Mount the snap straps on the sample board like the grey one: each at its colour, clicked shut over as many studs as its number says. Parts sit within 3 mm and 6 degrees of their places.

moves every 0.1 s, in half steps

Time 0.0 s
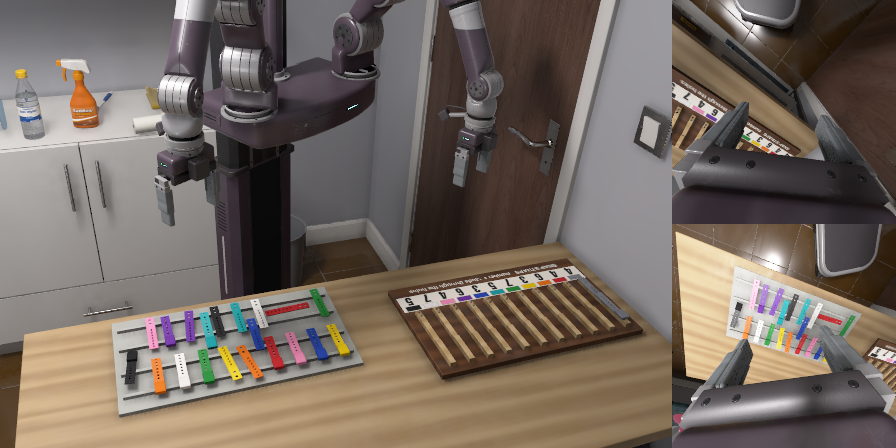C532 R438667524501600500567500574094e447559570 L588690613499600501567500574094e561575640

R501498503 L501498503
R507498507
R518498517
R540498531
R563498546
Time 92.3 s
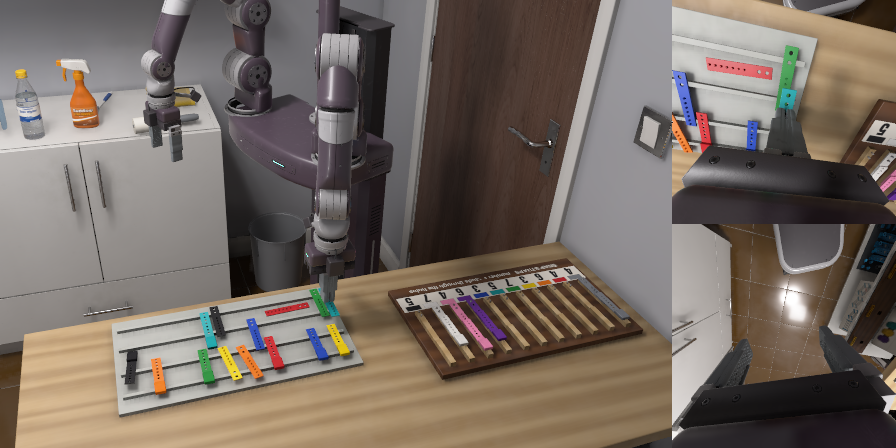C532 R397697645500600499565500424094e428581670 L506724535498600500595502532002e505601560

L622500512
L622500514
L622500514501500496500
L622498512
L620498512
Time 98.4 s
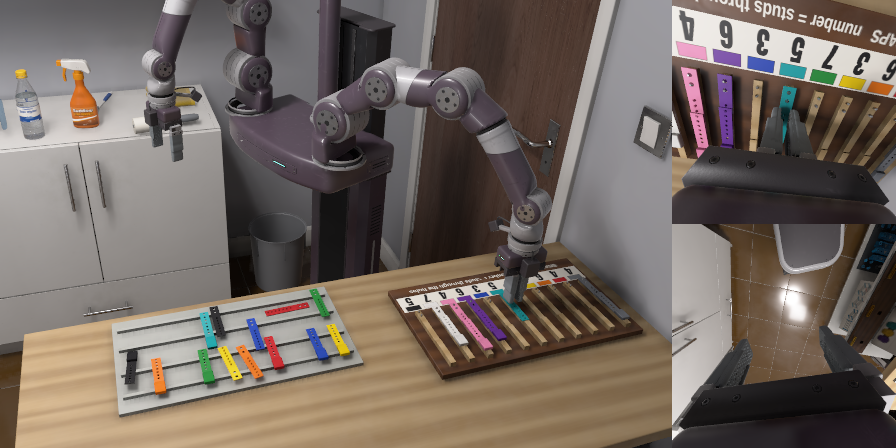C532 R398696646500600499565500424094e428581670 L604727543500600499595501532011e565621572

L452466491
L423478485
L401490481
L389496479
L387500478
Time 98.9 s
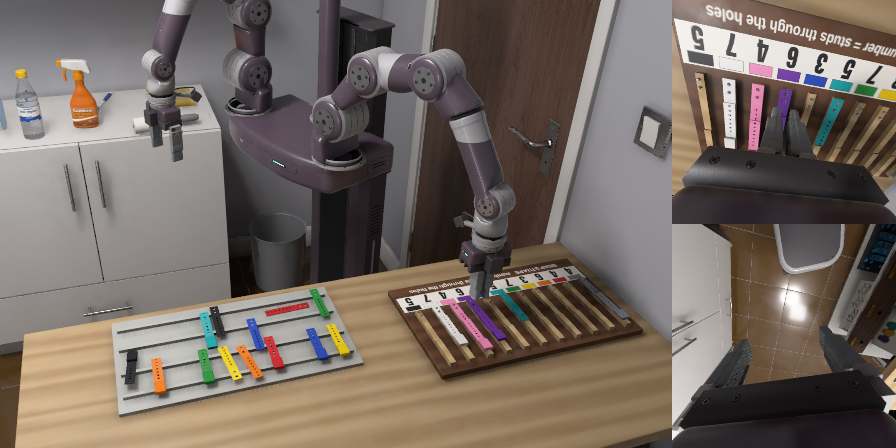C532 R398697645500600500565500424094e428581670 L581723539500600500595500532011e553611569

L387500480
L385500479
L385500479
L387500478
L387500478
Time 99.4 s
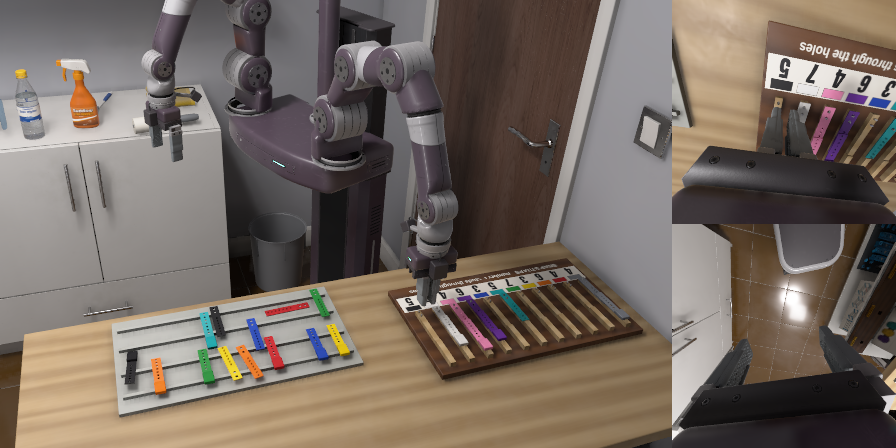C532 R398697645500600500565500424094e428581670 L552724533501600500595499532011e537605563

L385498479
L386498482
L385498479
L385500477
L385500479
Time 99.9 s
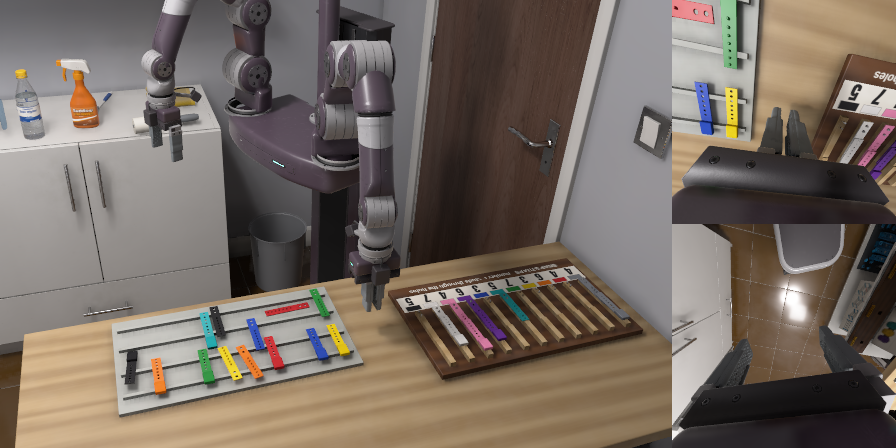C532 R397697645500600500565500424094e428581670 L523724527501600500595499532011e519604558

L387500480
L387500480
L387500480501500504500
L385498479
L385498479
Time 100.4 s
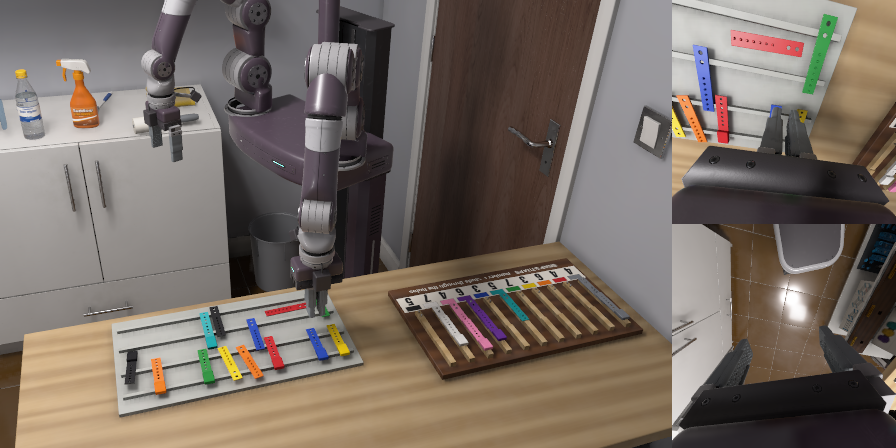C532 R397697645500600500565500424094e428581670 L494724522500600501595499532011e501605555

L387498480
L389500481
L395502481
L414508485
L440514491
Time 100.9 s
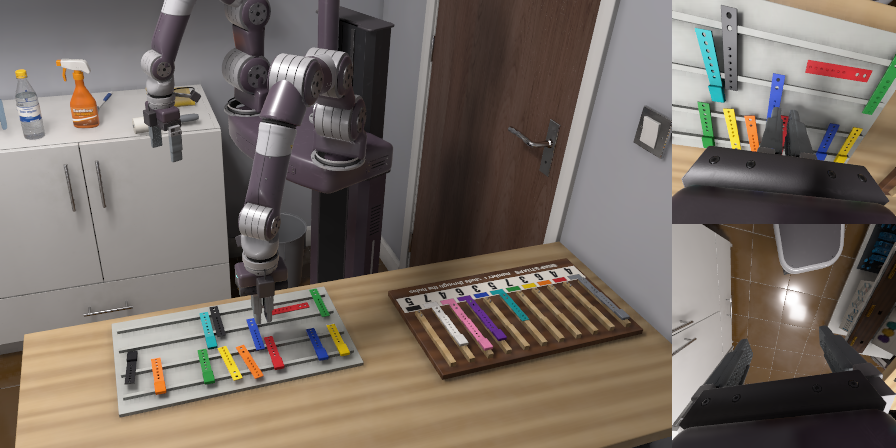C532 R397697645500600500565500424094e428581670 L469725517501600501595499532011e485610554

L468514496
L488510498
L498504499
L501502503
hold
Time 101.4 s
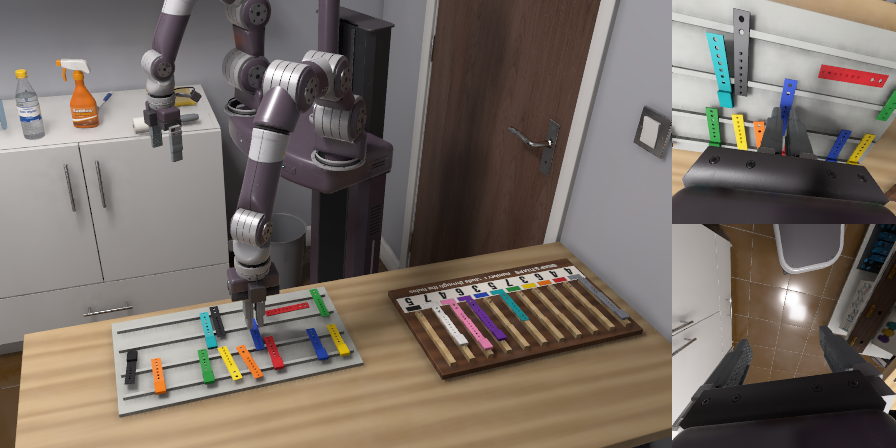C532 R397697645500600500565500424094e428581670 L466728517500600500595500532011e482613553

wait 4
L501498503
L503498503
hold
hold
hold
L498508508
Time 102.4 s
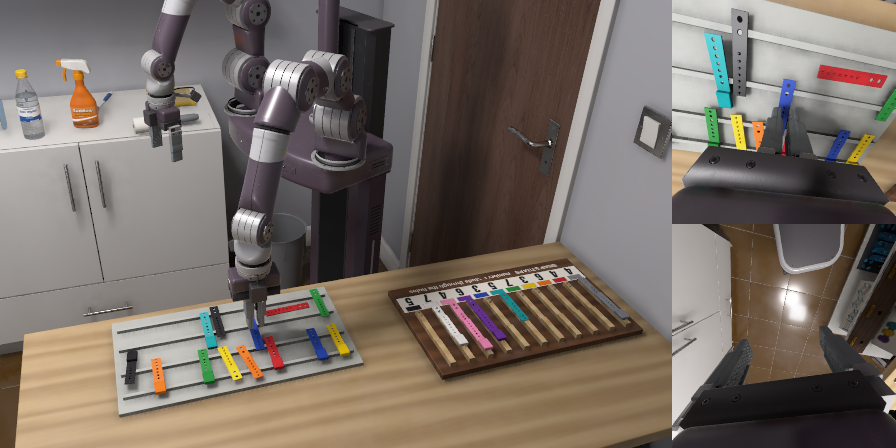C532 R397697645500600500565500424094e428581670 L467728517500600500595500532011e483613553

L496520511
L497524510
L498520506
L501514504
L501508504
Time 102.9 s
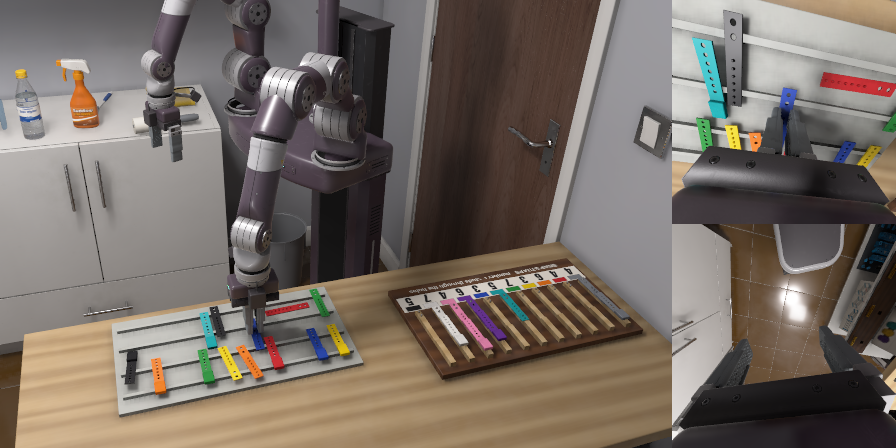C532 R397697645500600500565500424094e428581670 L466733518500600500595500532011e481616552

hold
hold
L499498502500500500489
hold
L502498501
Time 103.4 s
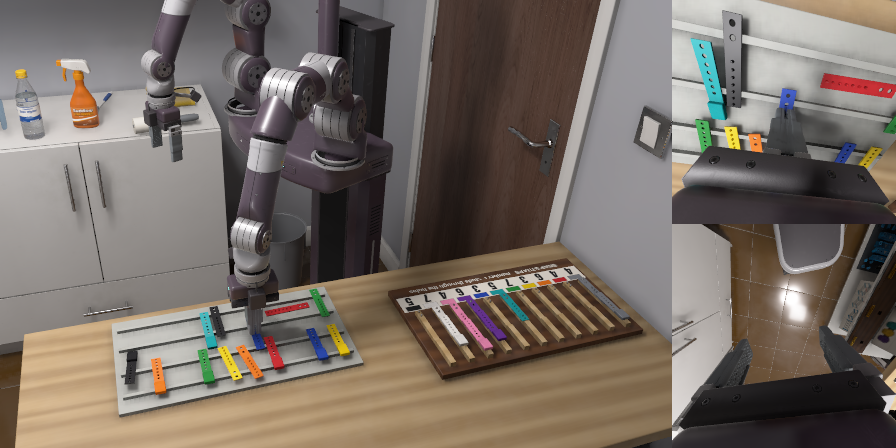C532 R397697645500600500565500424094e428581670 L466733518500600501595500532002e481617552

L502498501
hold
hold
L501482503
L503466503
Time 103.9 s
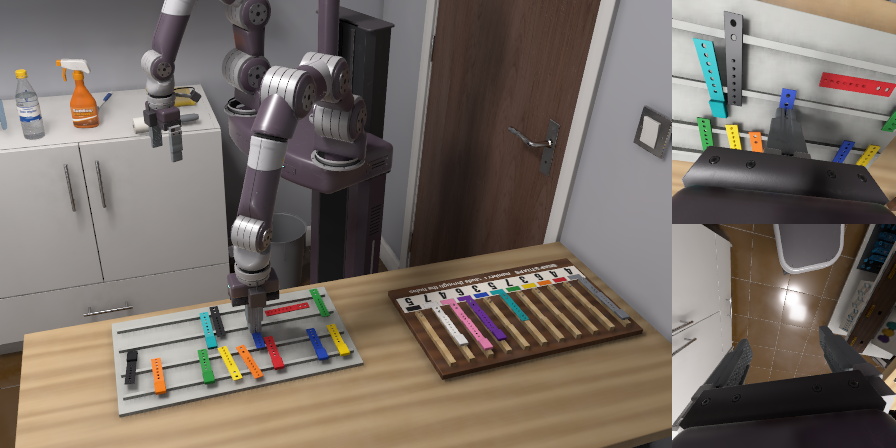C532 R397697645500600500565500424094e428581670 L466731518500600500595500532002e481616552

L523456506
L548456509
L579468515
L601482518
L612494517
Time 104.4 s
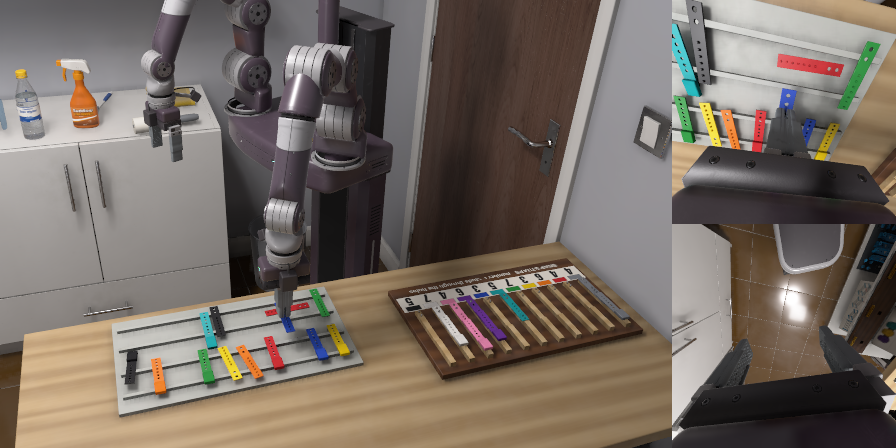C532 R397697645500600499565500424094e428581670 L483723521499600500595501532002e492607556

L613498520
L615500521
L615500521
L615500521
L615500521499500496500
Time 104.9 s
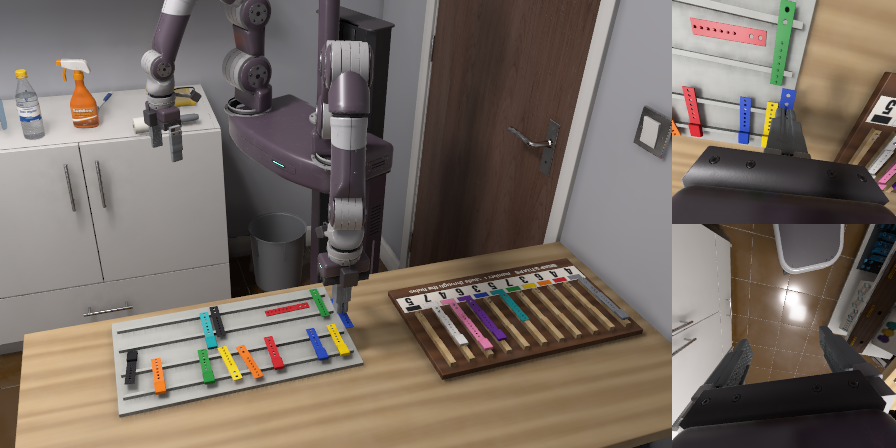C532 R397697645500600499565500424094e428581670 L513724526498600500595501532002e510604557

L617500521
L615500521
L615500521
L615500522
L615500522
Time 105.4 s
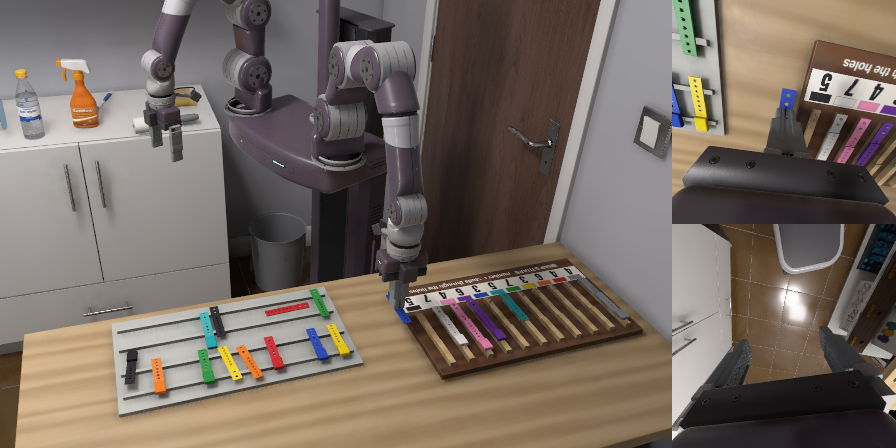C532 R398697645500600499565500424094e428581670 L542724531499600500595501532002e528604560

L615500521
L615498521
L615498521
L613500522
L613500520
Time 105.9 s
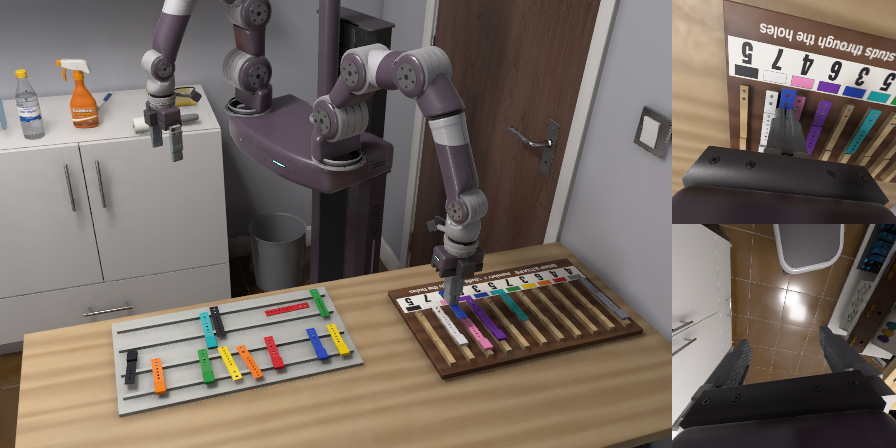C532 R398697645500600499565500424094e428581670 L571724536499600500595501532002e546608565

L613500520
L607500520
L587506518
L563510512
L535512507
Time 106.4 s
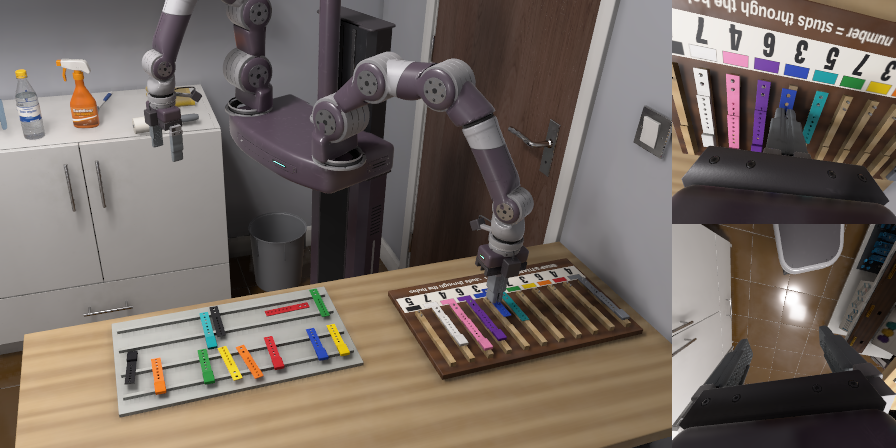C532 R398697646500600499565500424094e428581670 L594726540499600500595501532002e558616569

L514510502
L502506501501500498500
hold
hold
hold
hold
L497498501
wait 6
L498498499
hold
L497498501
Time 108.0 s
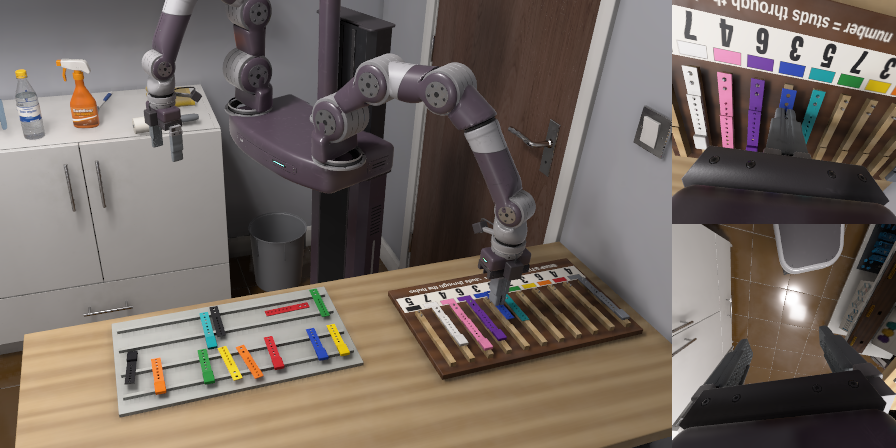C532 R398697645500600499565500424094e428581670 L594727540500600500595500532002e560617569

L497498501
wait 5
L499506504
L499516504499500502500
L497524503
L497524503
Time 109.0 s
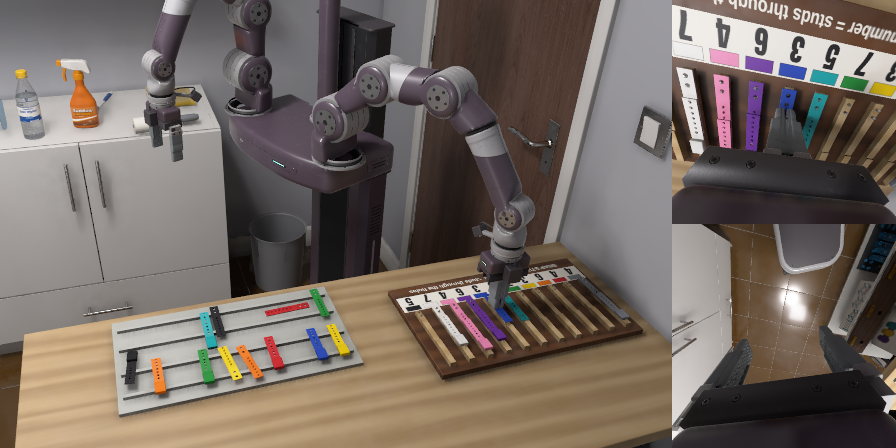C532 R398697646500600499565500424094e428581670 L594731540499600500595501532002e561620568

L497522503
L497522503
L494524504
L494526504
hold
hold
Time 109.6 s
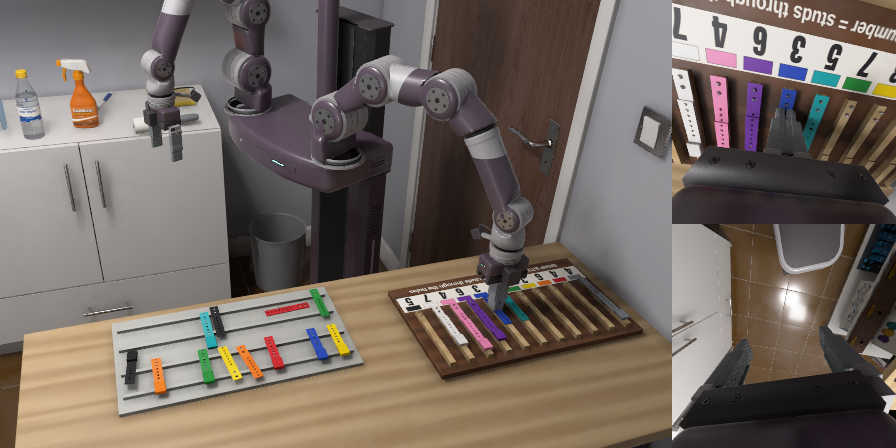C532 R397697646500600499565500424094e428581669 L594731540500600499595500532002e561621568

L497518503
L497512503
L497506503
L497500501500500500500
hold
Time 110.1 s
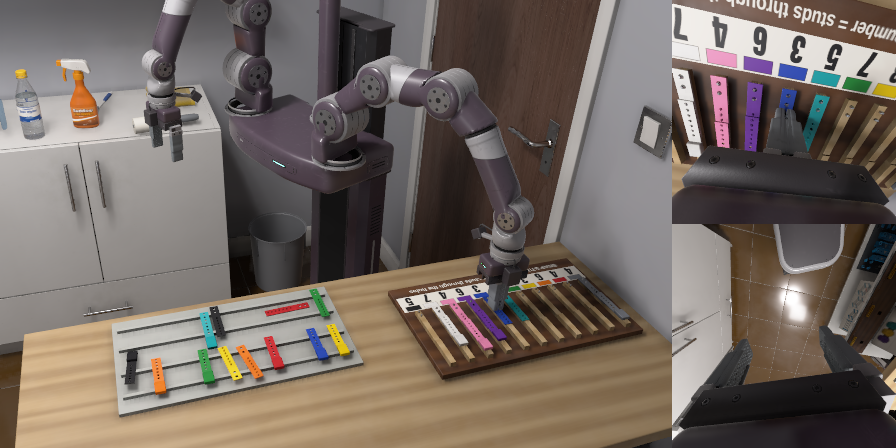C532 R398697645500600499565500424094e428581670 L594731540499600500595501532002e561620568

L497498501500500500510
L497498501500500500509
hold
hold
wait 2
L499484502
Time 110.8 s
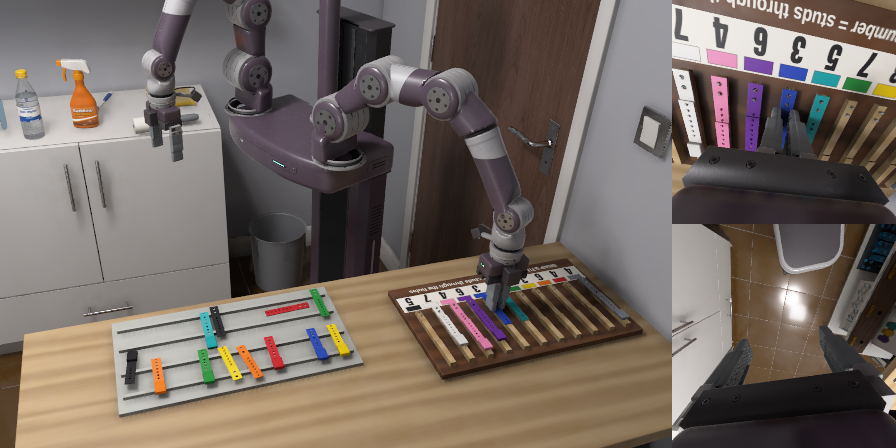C532 R398696646500600499565500424094e428581670 L594731540499600500595501532011e561620568

L496470501500500500521
L481462494498500499500
L458464486
L430476475
L410490467498500499500
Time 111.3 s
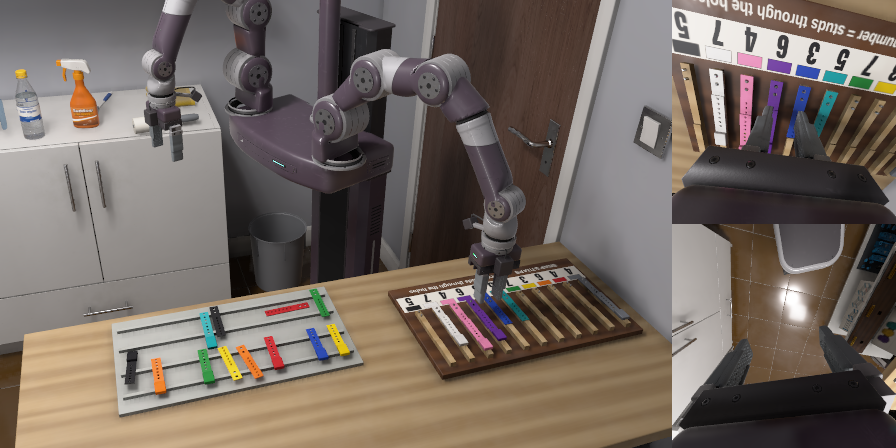C532 R398696646500600499565500424094e428581670 L586724537500600499595500532032e554612568

L399498463
L397498462497500501500
L395500462497500501500
L395500462496500501500
L395500462
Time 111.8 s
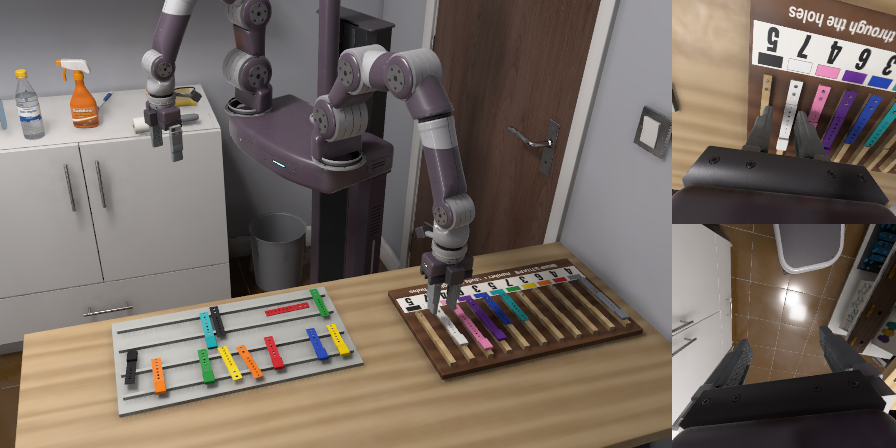C532 R398697645500600500565500424094e428581670 L560724527501600497595500532032e539608561

L395498462497500501500
L395498462497500501500
L394500464496500501500
L395500462
L395498462
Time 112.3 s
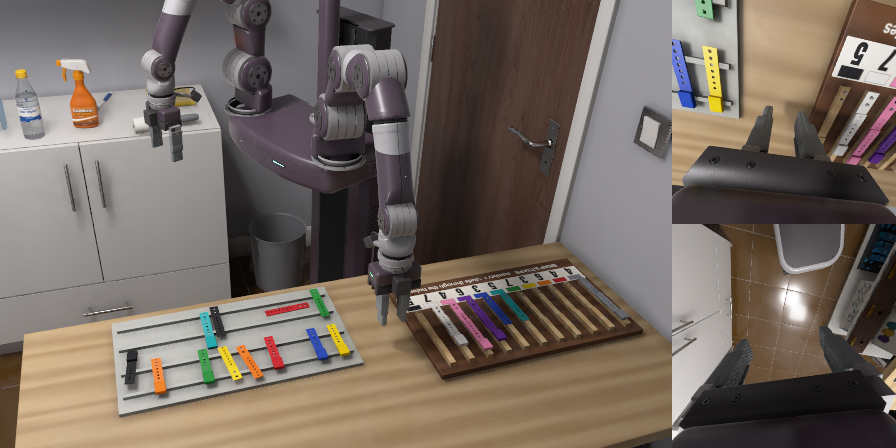C532 R398697645500600500565500424094e428581670 L533724517502600495595500532032e523607555

L395498462497502501500
L397500462496502501500
L399500463496500501500
L404502465
L423510473497500501500
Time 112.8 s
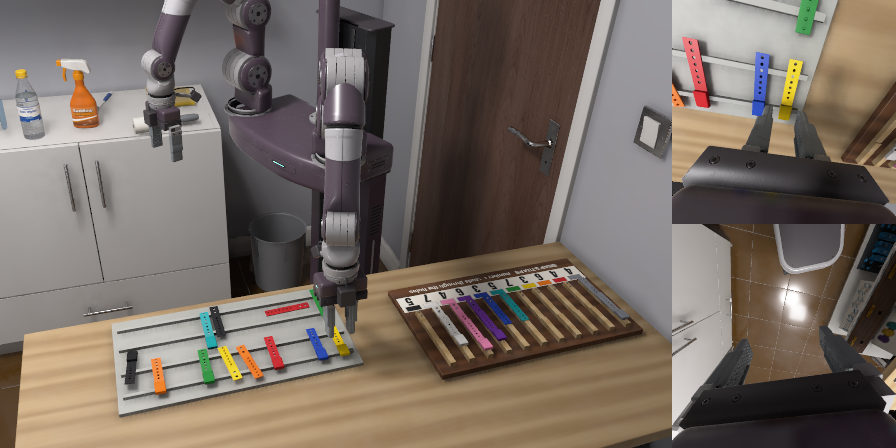C532 R397697645500600500565500424094e428581670 L507724507503600493595500531032e506610551

L447516483
L473514491
L490510497
hold
hold
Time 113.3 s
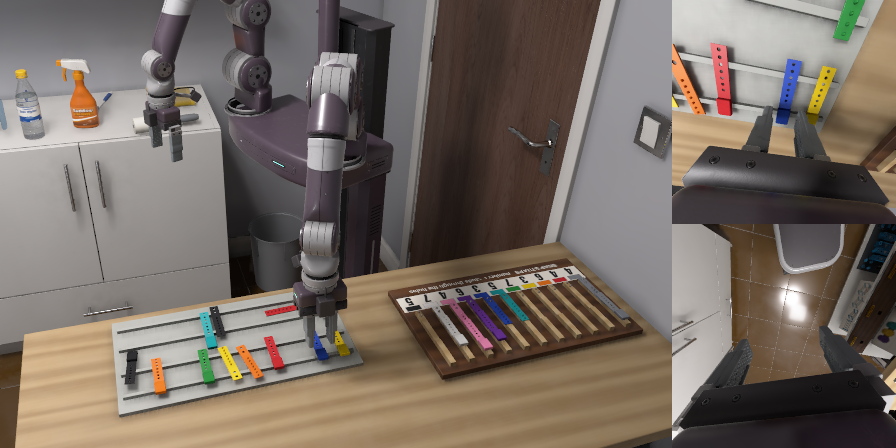C532 R397697645500600500565500424094e428581670 L500728504502600492595500531032e502613549

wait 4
L501498503
hold
L503498505
hold
L501498503
hold
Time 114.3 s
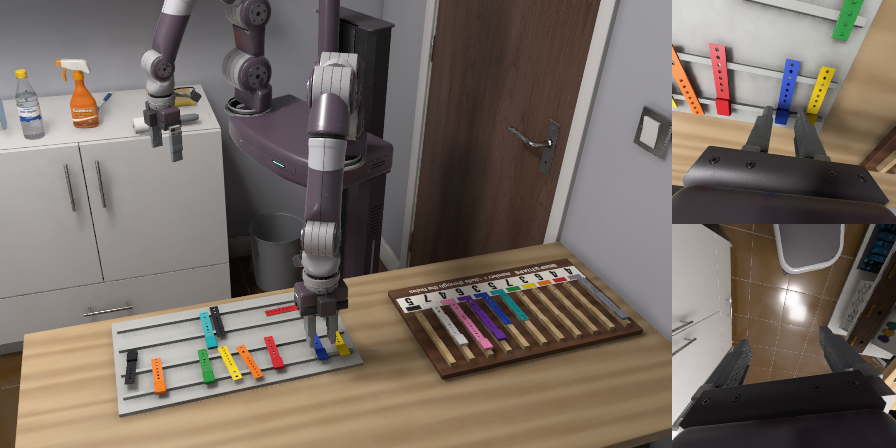C532 R397697645500600500565500424094e428581670 L500728505502600492595500531032e502613549

L500500500
L502506492
L503516484
L504522487
L502522494
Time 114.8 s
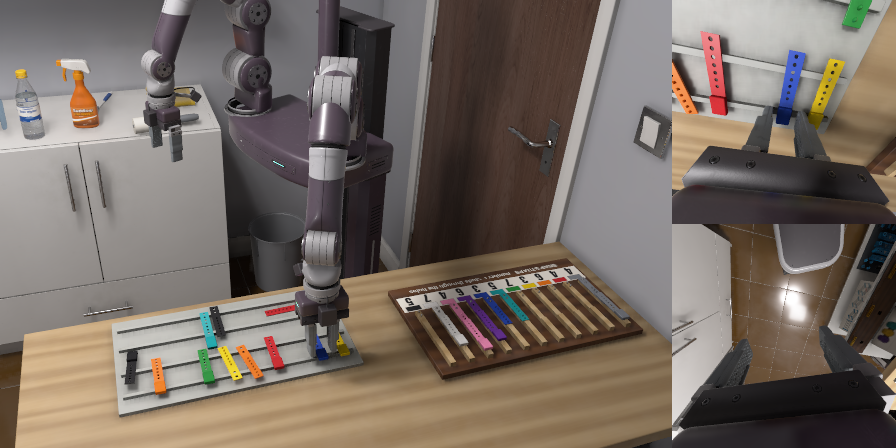C532 R397697645500600500565500424094e428581670 L501732502502600492595500531032e503617546

L501514498498500499500
L499506502
hold
hold
L501498503500500500468
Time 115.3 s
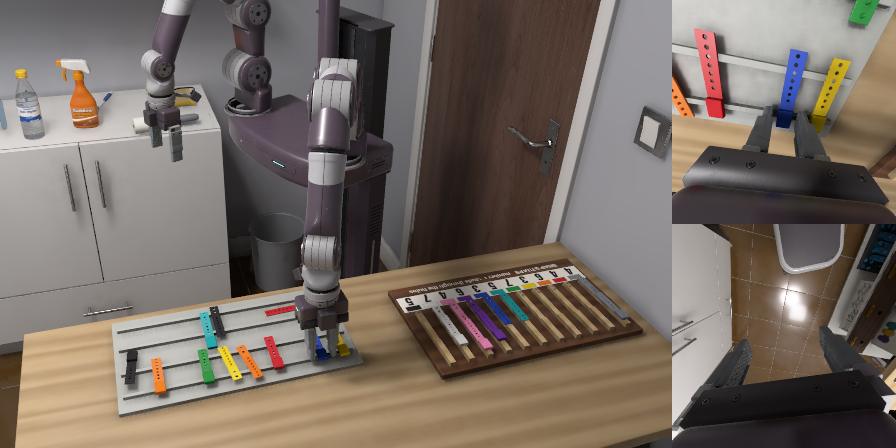C532 R397697645500600500565500424094e428581670 L501733501503600492595500531032e502618546

hold
hold
hold
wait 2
L499482502
L504466501
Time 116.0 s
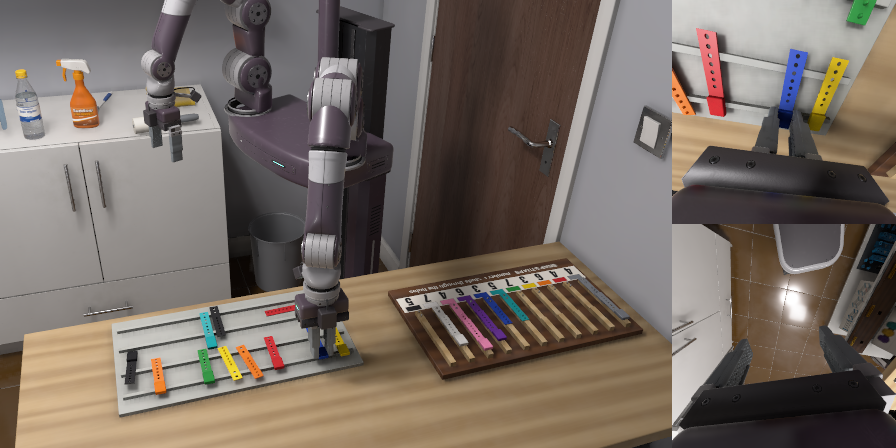C532 R397697645500600500565500424094e428581670 L501731501503600492595500531019e502618546

L520454504
L542454507
L572466511
L597480513
L609492514
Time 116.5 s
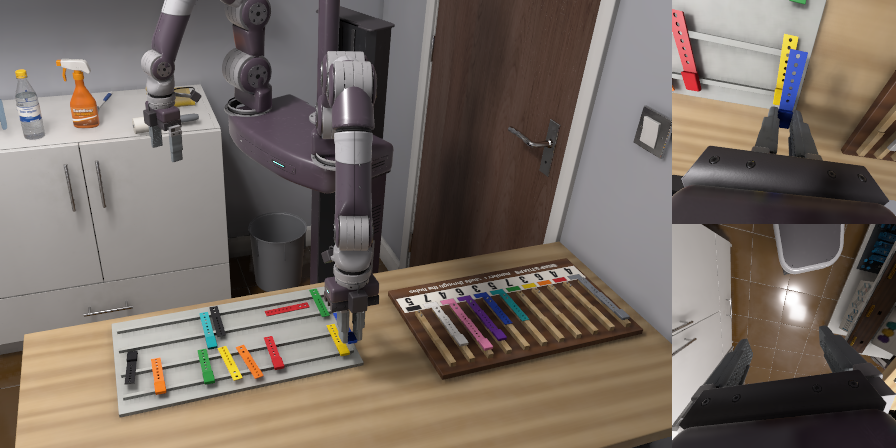C532 R397697645500600500565500424094e428581670 L517723503502600492595501531019e511611550

L611498515
L611500515
L613498514
L611498513
L613498516
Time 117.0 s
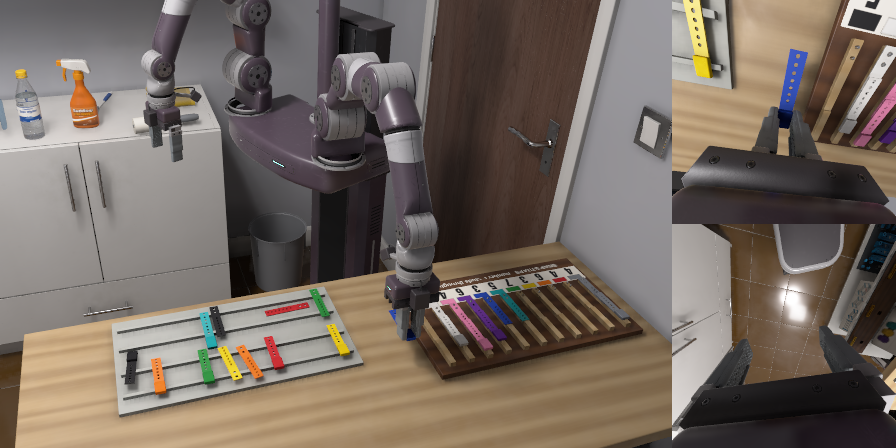C532 R398697645500600499565500424094e428581670 L546723506501600492595501531019e528612552

L613500516
L611500515
L611500515
L611500515
L611498513
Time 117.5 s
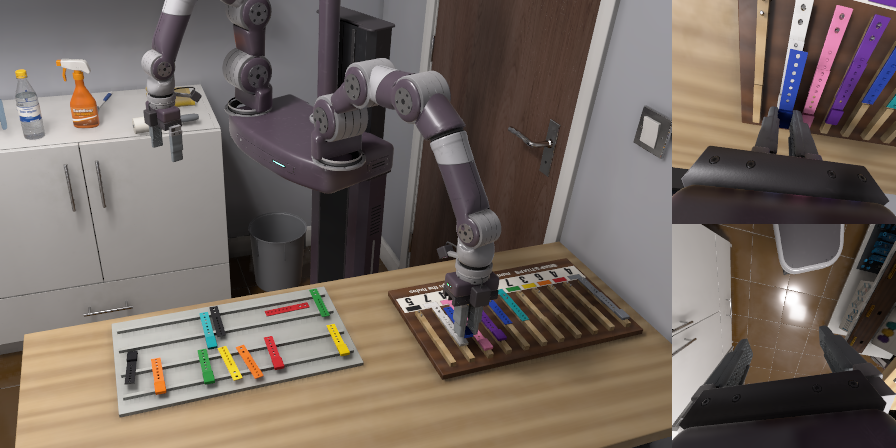C532 R398697645500600499565500424094e428581670 L575724510501600492595501531019e545617555

L611498513
L609500514
L601502514
L583502510499498496500
L563504508
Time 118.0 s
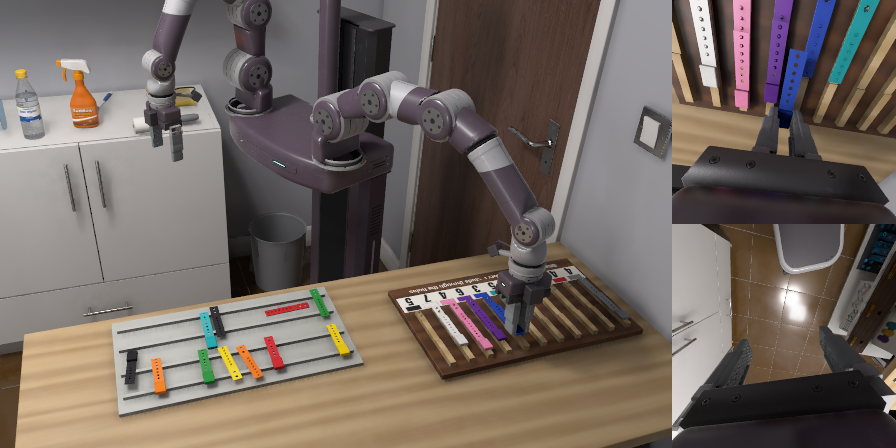C532 R398696645500600499565500424094e428581670 L600724512502600492595501532019e558627559

L536506505
L516508503
hold
hold
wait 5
L496498499
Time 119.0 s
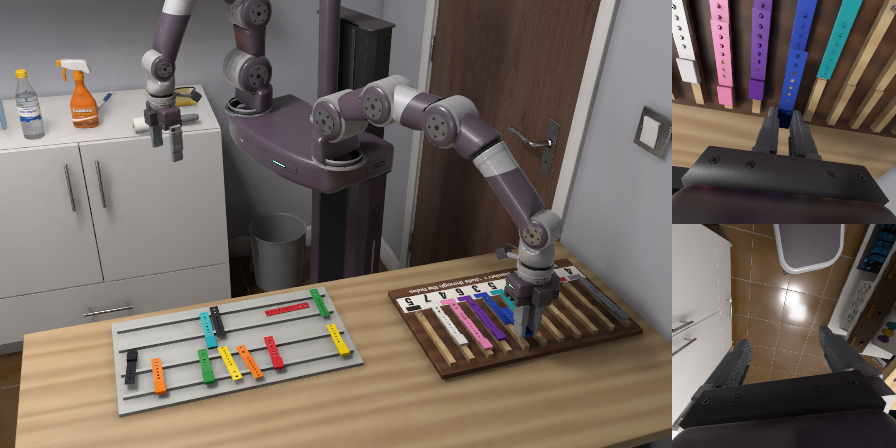C532 R398697645500600499565500424094e428581670 L604726513503600492595500532019e561631559

hold
hold
hold
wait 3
L499508504501502503500
L499518504
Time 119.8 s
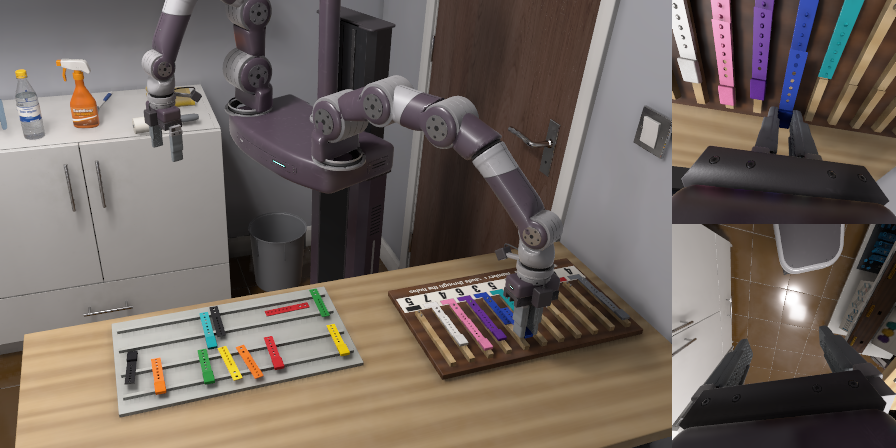C532 R398697646500600499565500424094e428581670 L603726513502600492595500531019e561631559

L499522504
L499518502
L499510502
L499504502500500500510
L499500502500500500509
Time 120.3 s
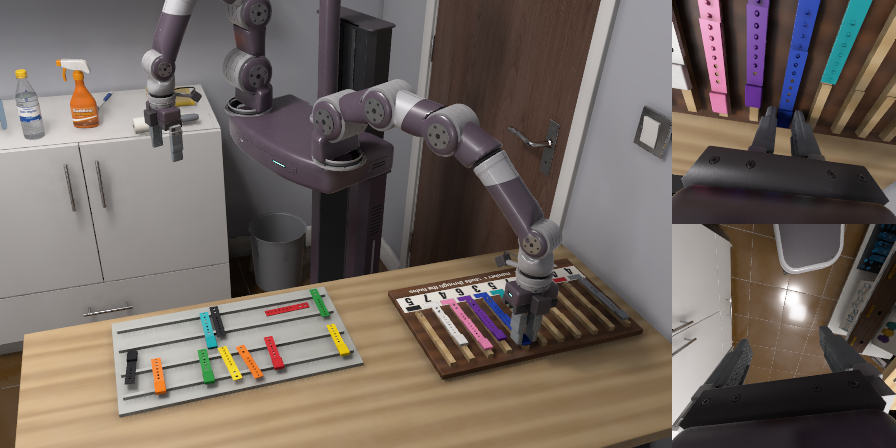C532 R398697645500600499565500424094e428581670 L603731513502600492595501531029e562635558

hold
hold
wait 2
L497488501
L496478505
L493478523504500501500
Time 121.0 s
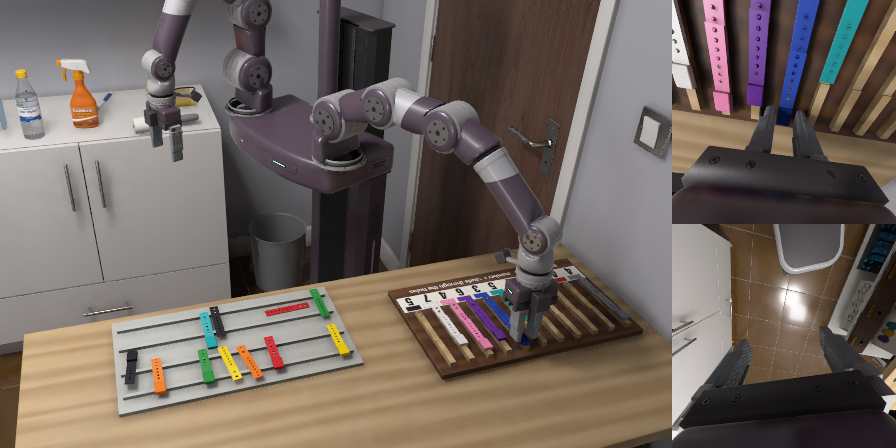C532 R398697645500600500565500424094e428581670 L603728514502600493595501531028e561633559

L486488542508500502481
L483496551510500503500
L484500549508500502500
L486504537508500502500
L489506526
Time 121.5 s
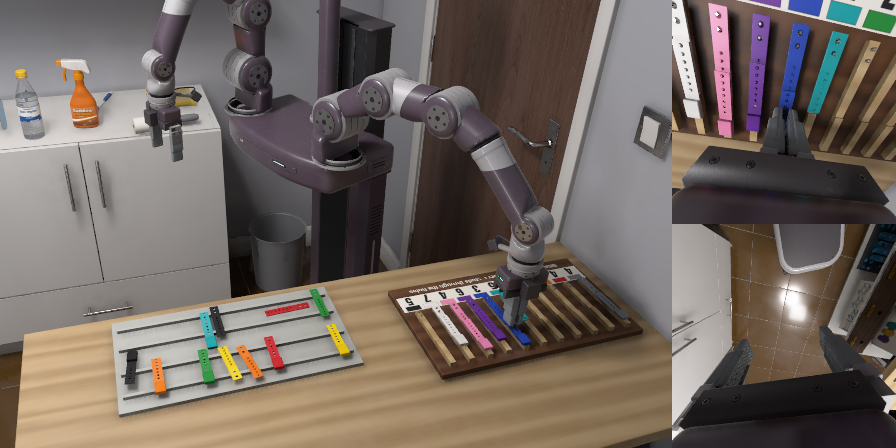C532 R398697646500600499565500424094e428581670 L599729525499600499595501531008e561627562

L496506513
L499506504
L497512501
L497518503
L497522503
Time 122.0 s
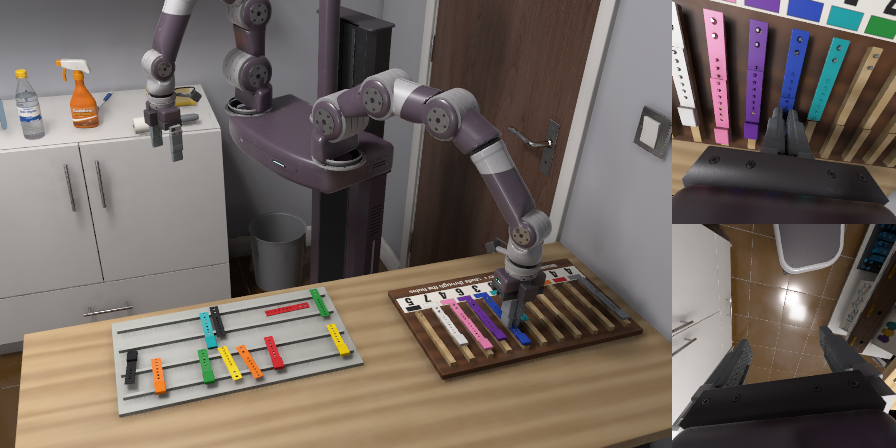C532 R397697646500600499565500424094e428581670 L599731526499600500595501531008e561628562

L497528503
L497530503
L497532503
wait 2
L497518503
L494500504
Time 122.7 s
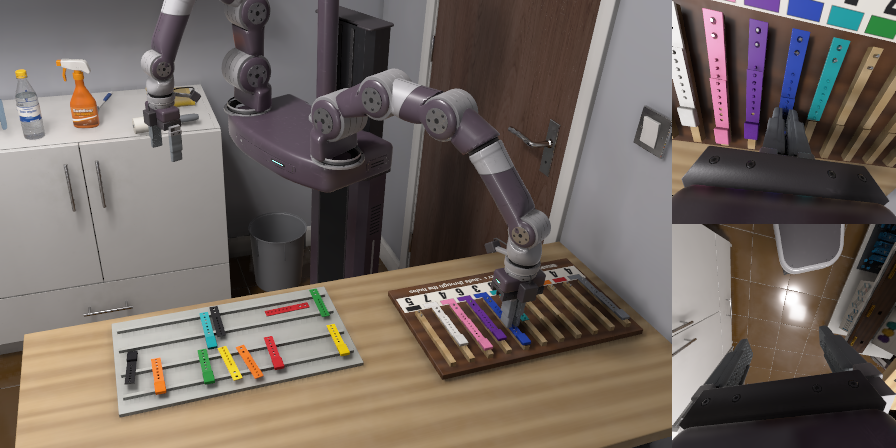C532 R397697646500600499565500424094e428581669 L599731526500600500595500531008e561629562

L483478507
L463460509500500500503
L433456512
L406470518500500500500
L393488520
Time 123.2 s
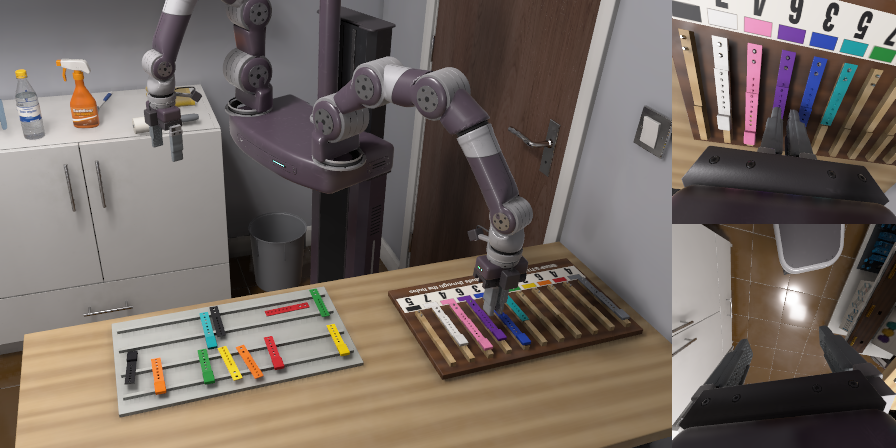C532 R398697646500600499565500424094e428581670 L587724528500600500595500531011e554616563

L388496520
L388500520
L386500522
L386500522
L386500522
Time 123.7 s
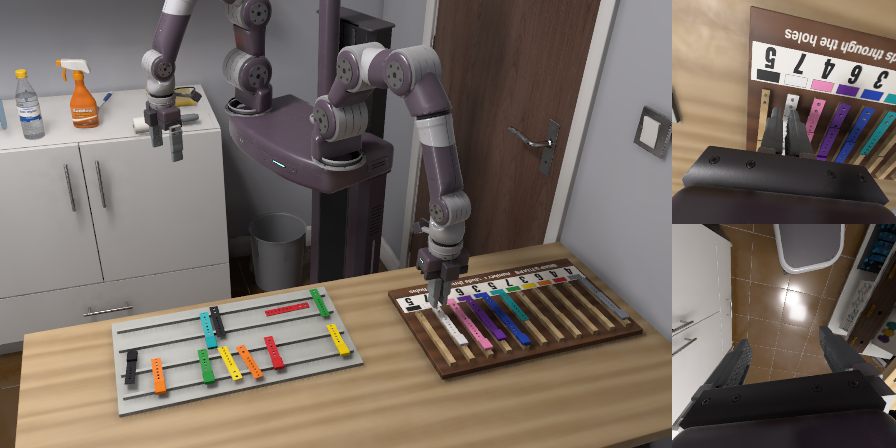C532 R398697645500600500565500424094e428581670 L558724533500600500595500531011e539606563

Re502500501 L386500520e442476492
L386500520e439480493
L386500522e436484496
L386500522e434488497
L386498522e430490496
